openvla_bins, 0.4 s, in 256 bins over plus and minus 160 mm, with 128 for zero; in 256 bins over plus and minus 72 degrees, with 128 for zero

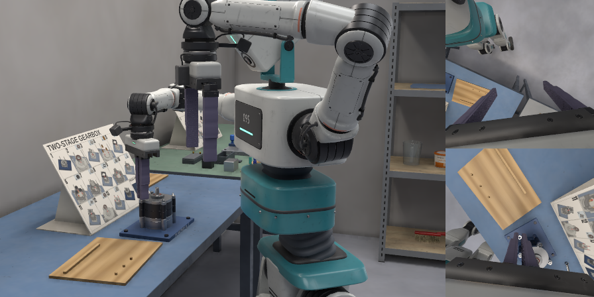R -228 131 1693, -1 98 19, -55 -17 82, 9. L -43 -2 1142, 0 98 20, 28 19 -94, 128. Base. Camera 1450, 0 -98 -20

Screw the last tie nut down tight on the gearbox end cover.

167 100 185 127 101 123 0 128 128 128 128 128 128 255 128 128 128
